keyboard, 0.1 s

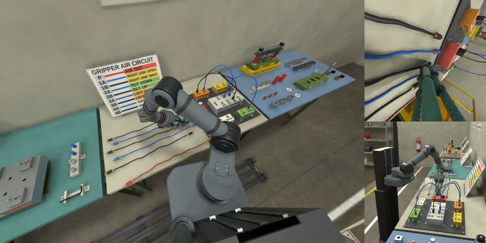R 17 686 471, 66 68 31, -5 -37 93, 12. Base. Head -13 55. Camera 709, 0 82 57, 100 0 0

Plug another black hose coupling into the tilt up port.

> d6 r13 w1 i1 e1 j1 x12
